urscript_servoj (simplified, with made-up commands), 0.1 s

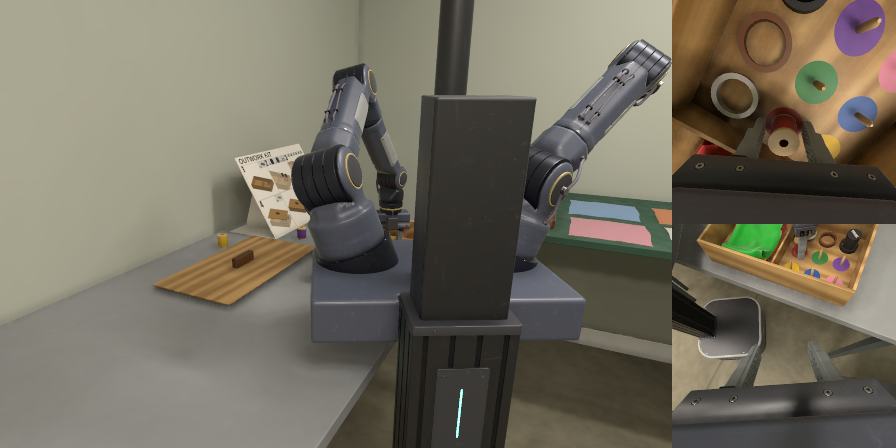R joints 54 35 31 94 -4 62 -115, 427 -322 170, 0 59 -81, 100 0 0, 60. L joints -23 67 -5 86 -24 37 44, 489 8 23, 0 0 -100, 4 -100 0, 47. Torso joints 581. Base. Camera -803 212 510, 95 -3 -30, -3 -100 1
right: servoj([0.9430, 0.6106, 0.5457, 1.6466, -0.0631, 1.0838, -2.0036])
right: rq_move(115)
left: servoj([-0.4070, 1.1693, -0.0934, 1.5019, -0.4120, 0.6396, 0.7600])
left: rq_move(146)
set_torso([0.581])
set_base([0.000, 0.000, 0.0000])

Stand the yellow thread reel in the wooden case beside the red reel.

left: servoj([-0.4103, 1.1503, -0.0905, 1.5069, -0.4088, 0.6541, 0.7571])
set_base([0.000, 0.000, -0.0001])
